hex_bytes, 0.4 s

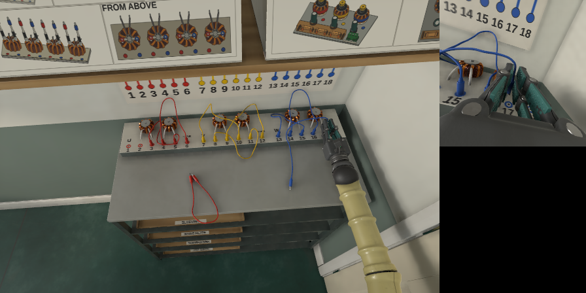R 417 870 658, -7 -3 100, 100 1 7, 11. Base. Camera 965, -2 84 54, 100 3 0

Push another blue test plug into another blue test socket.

800800800800800800EFD800800800
